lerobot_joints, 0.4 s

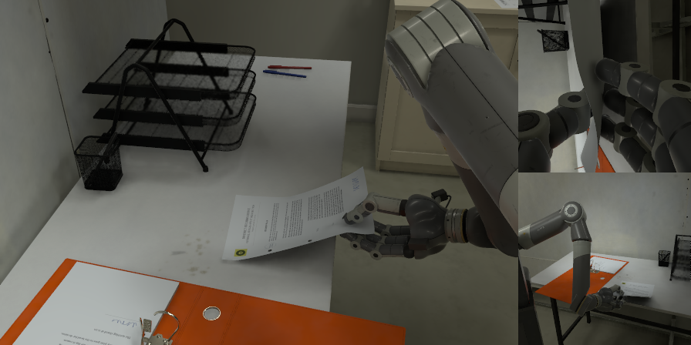R joints 97 62 -37 123 86 118 -20, -95 -530 58, 41 -84 -35, -15 31 -94, 0, tips 0 -13 177, 30 0 177, 0 9 180, -30 1 178. Torso joints 699. Camera 526 38 752, -47 -68 -57, -82 58 -1
{"j1.pos": 96.7, "j2.pos": 62.1, "j3.pos": -36.8, "j4.pos": 123.4, "j5.pos": 85.8, "j6.pos": 117.5, "j7.pos": -20.5, "grip.pos": 0, "thumb_x.pos": 0.0, "thumb_y.pos": -13.1, "thumb_z.pos": 177.1, "index_x.pos": 30.3, "index_y.pos": 0.4, "index_z.pos": 177.3, "middle_x.pos": 0.0, "middle_y.pos": 9.2, "middle_z.pos": 179.7, "ring_x.pos": -30.3, "ring_y.pos": 0.7, "ring_z.pos": 177.5, "t1.pos": 699.0}

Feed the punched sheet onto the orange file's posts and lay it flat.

{"j1.pos": 97.2, "j2.pos": 54.5, "j3.pos": -38.2, "j4.pos": 126.5, "j5.pos": 80.9, "j6.pos": 119.8, "j7.pos": -20.4, "grip.pos": 0, "thumb_x.pos": 0.0, "thumb_y.pos": -5.8, "thumb_z.pos": 174.7, "index_x.pos": 30.3, "index_y.pos": 0.1, "index_z.pos": 177.3, "middle_x.pos": 0.0, "middle_y.pos": 2.4, "middle_z.pos": 177.0, "ring_x.pos": -30.3, "ring_y.pos": 0.3, "ring_z.pos": 177.4, "t1.pos": 699.0}
